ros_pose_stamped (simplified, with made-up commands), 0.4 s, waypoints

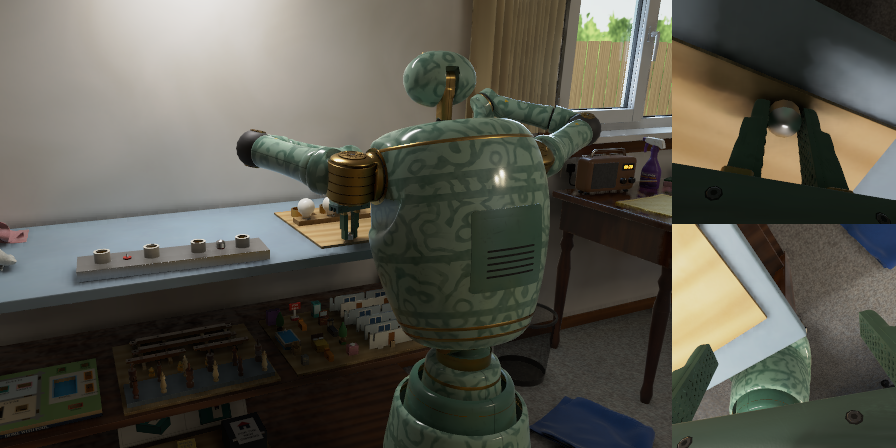R 459 -369 170, 0 1 -100, -33 -94 -1, 110. L 445 84 26, -1 -1 -100, -19 98 -1, 23. Base. Camera -985 778 522, 87 -40 -28, -41 -91 1
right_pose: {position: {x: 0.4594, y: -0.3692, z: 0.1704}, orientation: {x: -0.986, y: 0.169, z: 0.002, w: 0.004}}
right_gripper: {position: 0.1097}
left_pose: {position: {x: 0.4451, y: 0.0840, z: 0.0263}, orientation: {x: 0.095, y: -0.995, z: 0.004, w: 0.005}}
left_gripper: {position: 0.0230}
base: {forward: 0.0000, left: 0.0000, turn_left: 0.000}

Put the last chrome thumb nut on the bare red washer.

right_pose: {position: {x: 0.4592, y: -0.3691, z: 0.1707}, orientation: {x: -0.986, y: 0.169, z: 0.002, w: 0.003}}
right_gripper: {position: 0.1100}
left_pose: {position: {x: 0.4455, y: 0.1346, z: 0.0729}, orientation: {x: 0.168, y: -0.986, z: 0.005, w: 0.003}}
left_gripper: {position: 0.0000}
base: {forward: 0.0000, left: -0.0001, turn_left: 0.000}
